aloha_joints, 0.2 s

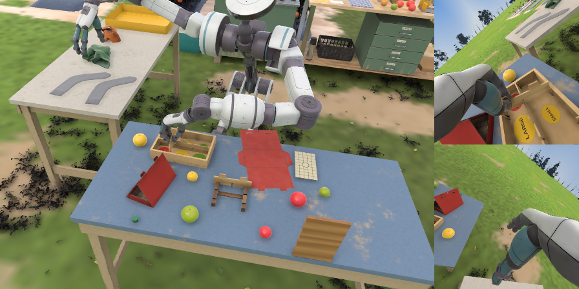R joints 33 107 21 100 101 -72 16, 641 -559 420, 0 0 -100, 100 0 0, 119, tips 21 -14 152, 30 130 154, 6 130 155. L joints 114 29 -84 99 91 -50 -15, 720 -121 96, 6 -9 -99, -17 98 -10, 0, tips 22 -48 153, 29 -67 155, 6 -68 154. Torso joints 365. Base. Camera 1735 455 1074, -71 -25 -65, -38 92 6
[1.989, 0.512, -1.473, 1.720, 1.585, -0.877, -0.260, 0.00, 0.022, -0.048, 0.153, 0.029, -0.067, 0.155, 0.006, -0.068, 0.154, 0.572, 1.869, 0.360, 1.745, 1.767, -1.248, 0.286, 1.00, 0.021, -0.014, 0.152, 0.030, 0.130, 0.154, 0.006, 0.130, 0.155, 0.365, 0.000, 0.000, 0.000]

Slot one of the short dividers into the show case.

[1.981, 0.509, -1.474, 1.706, 1.595, -0.879, -0.273, 0.00, 0.023, -0.060, 0.149, 0.029, -0.059, 0.152, 0.006, -0.065, 0.153, 0.566, 1.872, 0.361, 1.742, 1.769, -1.245, 0.285, 1.00, 0.021, -0.014, 0.152, 0.030, 0.130, 0.154, 0.006, 0.130, 0.155, 0.364, 0.000, 0.000, 0.000]
